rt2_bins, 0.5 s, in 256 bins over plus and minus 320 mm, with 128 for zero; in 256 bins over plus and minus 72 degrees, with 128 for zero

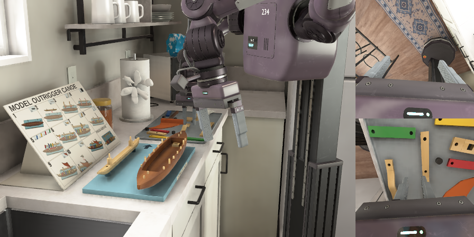R 190 -440 52, 0 0 -100, 83 -55 0, 28. L 426 348 233, -18 12 -98, 19 -97 -16, 110. Base. Camera 803 1086 487, -33 -91 -25, -94 34 0

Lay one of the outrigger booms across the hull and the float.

0 112 131 136 128 128 124 191 128 128 128 128 128 128 0 128 128 128
